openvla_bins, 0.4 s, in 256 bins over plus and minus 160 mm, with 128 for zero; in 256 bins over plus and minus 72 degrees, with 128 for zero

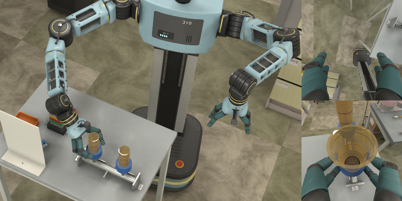R -214 181 1880, 54 77 35, -55 63 -55, 55, tips 19 -35 131, 19 36 131, -19 36 131, -19 -36 131. L 274 79 1746, -7 62 78, -98 -19 7, 112, tips 19 66 131, 19 -66 131, -19 -66 131, -19 66 131. Base. Camera 1720, 7 -62 -78

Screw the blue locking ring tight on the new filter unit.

127 129 128 129 123 124 78 128 127 128 128 124 128 128 127 128 128 127 129 129 128 128 128 128 128 255 128 128 128 128 128 128 128 128 128 128 128 128 128 128 128
